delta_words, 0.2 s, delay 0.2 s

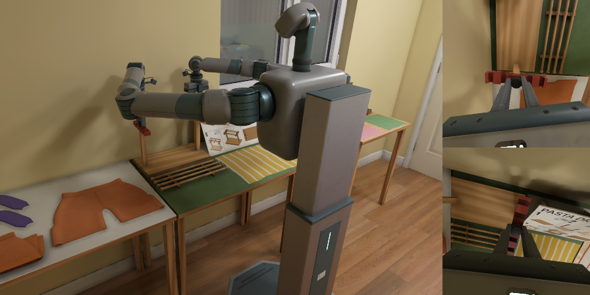R -124 583 1649, 0 100 0, 77 0 63, 27. L -387 583 1467, 0 100 0, 72 0 -69, 27. Base. Camera 1622, 1 44 90, 100 -2 0

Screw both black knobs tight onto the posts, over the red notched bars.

R left 1 cw 59 close 27 L down 1 cw 59 close 27 B500500500
